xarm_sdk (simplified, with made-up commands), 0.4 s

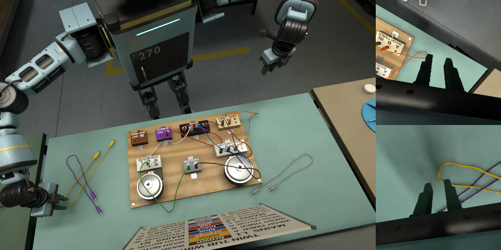R 428 -613 34, 5 12 -99, -92 39 0, 23. L 380 340 234, -15 0 -99, 1 100 -1, 23. Base. Camera 795 -200 916, -44 18 -88, 46 89 -5
right.set_servo_cartesian([428.0, -613.4, 34.2, -180.0, 7.3, -112.9])
right.set_gripper_position(176)
left.set_servo_cartesian([380.0, 340.3, 233.9, -179.7, -8.8, 179.5])
left.set_gripper_position(175)
base.move(0.0, 0.0, 0.0)

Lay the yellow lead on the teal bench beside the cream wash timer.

right.set_servo_cartesian([428.1, -612.1, 1.6, -179.8, 7.1, -115.6])
left.set_servo_cartesian([379.8, 340.4, 233.9, -179.7, -8.7, 179.5])
base.move(0.0, -0.1, 0.0)
